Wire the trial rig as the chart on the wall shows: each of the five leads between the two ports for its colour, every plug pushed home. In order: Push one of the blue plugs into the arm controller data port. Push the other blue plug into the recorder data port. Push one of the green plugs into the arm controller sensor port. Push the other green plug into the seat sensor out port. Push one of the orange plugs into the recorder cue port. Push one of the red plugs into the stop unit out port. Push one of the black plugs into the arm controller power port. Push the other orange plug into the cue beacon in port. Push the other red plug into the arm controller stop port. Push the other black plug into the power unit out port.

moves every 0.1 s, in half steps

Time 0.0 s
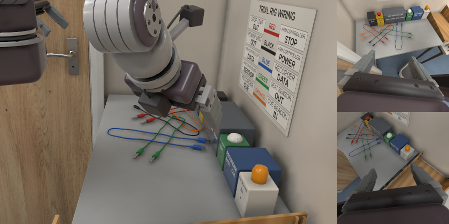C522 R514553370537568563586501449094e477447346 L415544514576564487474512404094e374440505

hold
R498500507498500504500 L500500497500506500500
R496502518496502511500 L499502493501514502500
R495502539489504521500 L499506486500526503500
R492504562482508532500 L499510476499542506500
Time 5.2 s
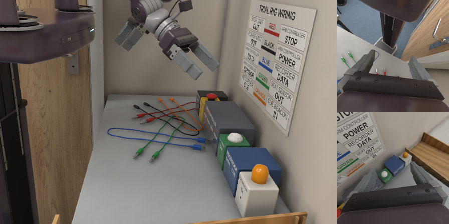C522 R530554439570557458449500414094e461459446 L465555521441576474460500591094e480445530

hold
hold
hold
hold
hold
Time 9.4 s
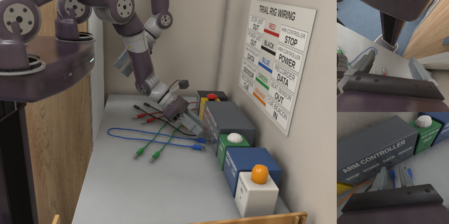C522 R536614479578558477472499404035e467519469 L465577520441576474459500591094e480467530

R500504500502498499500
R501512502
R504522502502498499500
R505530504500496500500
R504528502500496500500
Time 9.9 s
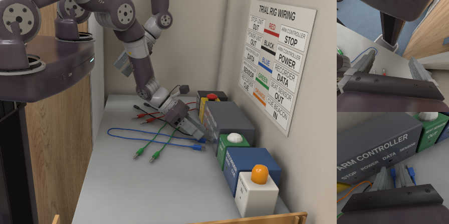C522 R537619480579557479474500403035e468524469 L465577520441577474459500591094e480467530

R501524502
R498516501
R497508500
hold
hold
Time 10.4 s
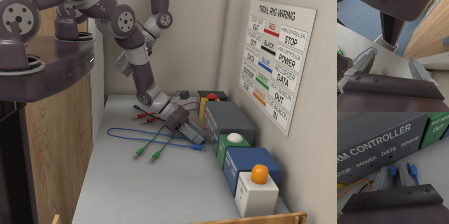C522 R538622481580557479475500403035e468528469 L464577520441577474459500591094e480467530

hold
R499502498501500502465
hold
hold
hold
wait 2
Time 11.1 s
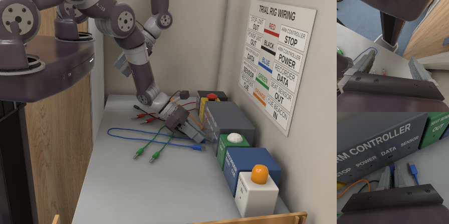C522 R538622480579557479475500403014e468528469 L464577520441577474459500591094e480468530

R492492499
R479480499
R459460496502496499500
R443444491502492499500
R446448486499480498500
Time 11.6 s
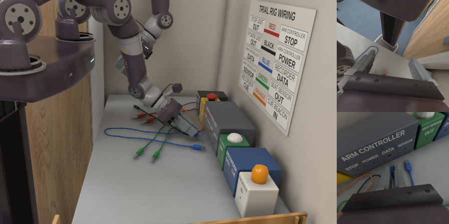C522 R530615480580558484479502402014e464518469 L465577520441576474459500591094e480467530

R464468483498468497500
R499498486499466498500
R534520489500470500500
R541522494500480500500
R529514498500490500500
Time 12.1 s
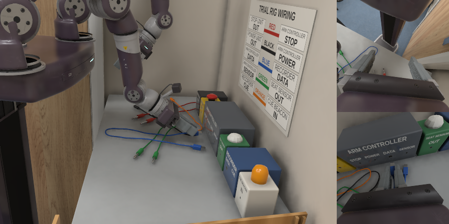C522 R531615477582557504505500400014e466516460 L465577520441576474459500591094e480467530

R516502501
R506500498
hold
hold
hold
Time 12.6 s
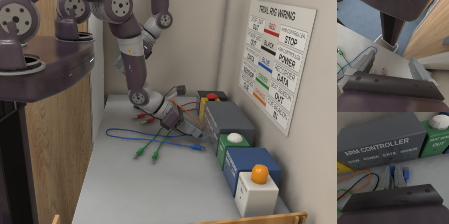C522 R534615477582557505506500400014e467517459 L464577520441577474459500591094e480467530

hold
hold
hold
hold
hold
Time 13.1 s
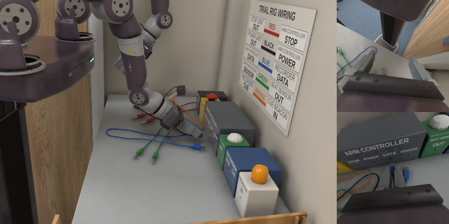C522 R534615477582557505506500400014e467517459 L465577520441577474459500591094e480467530

hold
hold
R502496499
R506496501499498498500
R510496503
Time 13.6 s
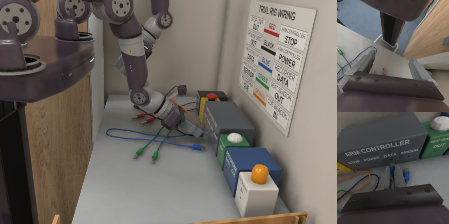C522 R535615478582556506507500400014e467518459 L465577520441577474459500591094e480467530

R514494502500498500500
R516496501498498501500
R516496501
R512498499
R507498499
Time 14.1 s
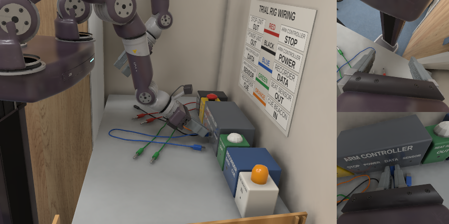C522 R539615478582557506508499400014e469518458 L464577520441577474459500591094e480467530

hold
hold
hold
R506498498
R509496498
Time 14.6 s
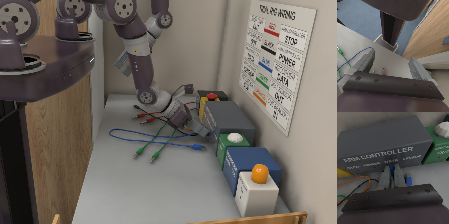C522 R540615478582557506508499400014e470518458 L465577520441577474459500591094e480468530

R514496499
R520498500
R523498500
R520498500
hold
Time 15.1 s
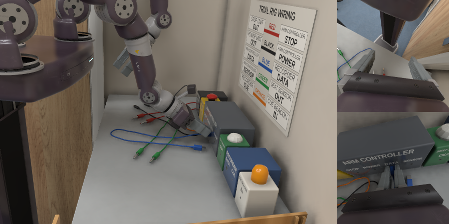C522 R541615479581558506508499400014e471519458 L464577520441577474459500591094e480468530

R518496501502500496500
hold
hold
hold
R512496499
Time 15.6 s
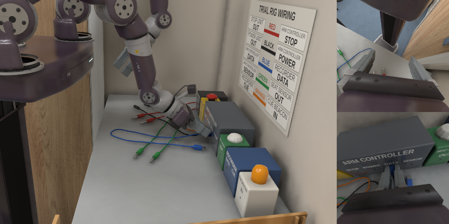C522 R541615478581558506508499400014e471519458 L464577520441577474459500591094e480468530

R506496498
R499496498
R493496498
hold
hold
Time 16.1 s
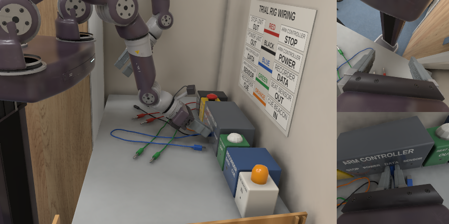C522 R541615478582557507508499400014e470518458 L465577520441576474459500591094e480467530

R493496498500500500520
hold
hold
hold
R498498497 L499498498500502500460
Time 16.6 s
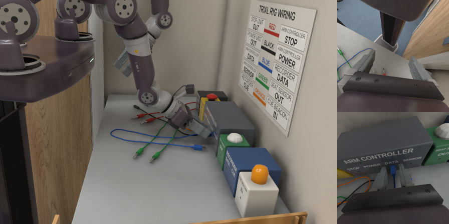C522 R540615478582557507508499400034e470518458 L464577520441576474460500591094e480467530

R492486493 L502500496500508500460
R485468487500504500500 L507504492503516500460
R481438469499508498500 L513508487504532499473
R481412446499512498500 L519512483504548499500
R485400428497516500500 L524514479506558501500
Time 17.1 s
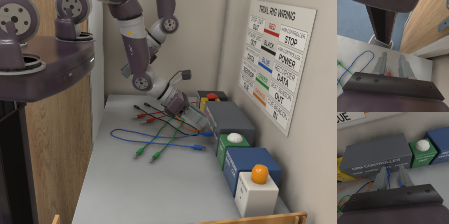C522 R536599470583557501502499400034e467505454 L468580518436577495488497599035e484470521

R491396416496522501500 L528516478507562499500
R495398408496524501500e481404456 L531518478506562498500e512512453
R495404402498524501500 L531518478504562499500e507520424
R499406397498526501500 L533518477506564498500
R501408393498526501500 L536516478506564498500
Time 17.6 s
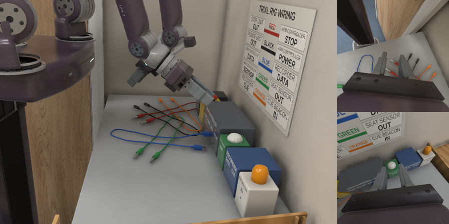C522 R536575447580557485483497401034e460480441 L477584512444576532542492591035e488476499

R502412392498526501500 L536516478504562499500
R502414392498524501500 L537518476504562499500
R504414394500524500500 L539518475504562499500
R504412391500524500500 L539518475504562499500
R505412392500524500500 L539516475504562499500
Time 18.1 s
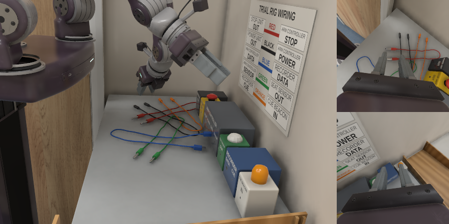C522 R537550415574558467461498408034e450464427 L489590505476573564588488546035e485482481

R506414397502522499500 L540518474504564499500
R505416402500520497500 L542518473504564499500
R504422414500518497500 L541518471504564499500
R502444438500512497500 L540518469503562500500
R501462462499508498500 L540518469503564500500
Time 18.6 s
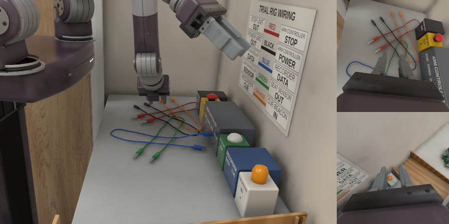C522 R539531393570558458449500414034e443455419 L501595496518570569598488486035e479488468

R499480483 L541520468504564499500
Re502500499 L541520468504562499500e490520475
L540520467504564499500e493522481
L539520465504564499500e494518489
L539520465506564501500e502522496
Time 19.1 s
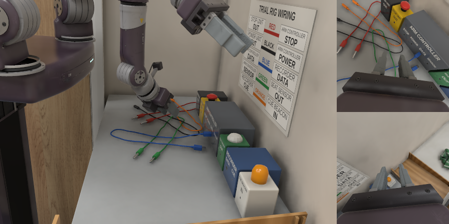C522 R539530391569558457447500415034e443455419 L512600487552567553577490437035e476494462

L539520465506564501500
L537522463503562500500
L537524463503562500500
L537526463504564499500
Re500498500 L535526463504564499500e522530541
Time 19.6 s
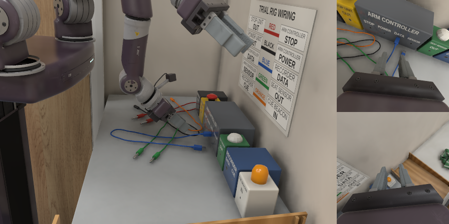C522 R539530391570558457447500415034e443455419 L524608474575565514521497402035e480501465

Re500496500 L533528464504560499500e516530553
Re502496499 L530528470504552499500e518532552
L524526479503538500500
L517522489500524500500
L509510498
